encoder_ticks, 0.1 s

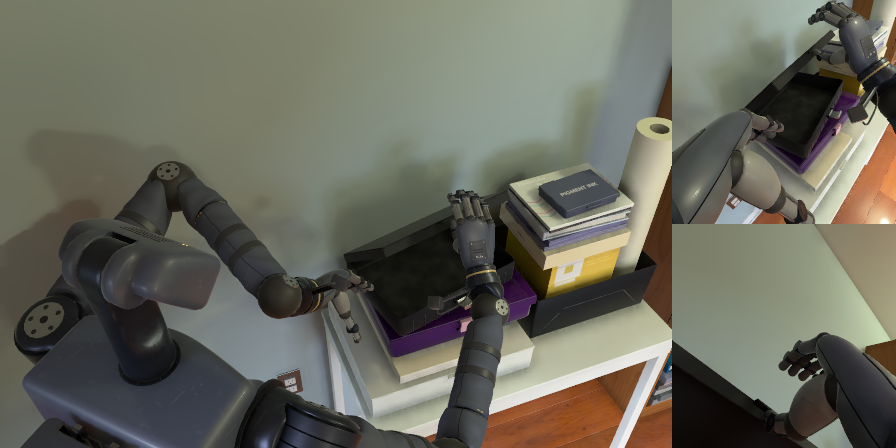R joints 32 25 -14 77 -22 32 62, 705 -204 434, 81 58 -9, 7 5 100, 53, tips 15 12 124, 21 80 125, 4 81 125, -12 81 122, -27 82 109. L joints 100 6 -100 122 -135 88 -34, 432 -119 372, 20 -46 -86, -96 -26 -8, 96, tips 15 12 123, 21 -106 124, 4 -106 125, -12 -107 122, -28 -104 102. Torso joints 730. Camera -269 -483 1288, 65 38 -66, 45 -89 -6
2409,2333,1893,2923,1801,2415,2759,53,15,12,124,21,80,125,4,81,125,-12,81,122,-27,82,109,3191,2118,912,3434,510,3049,1656,96,15,12,123,21,-106,124,4,-106,125,-12,-107,122,-28,-104,102,730

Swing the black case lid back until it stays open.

2465,2314,1853,2934,1787,2335,2772,51,15,13,124,21,80,125,4,81,125,-12,81,122,-27,82,109,3191,2119,912,3435,510,3049,1657,96,15,12,123,21,-106,124,4,-106,125,-12,-107,122,-28,-104,102,730
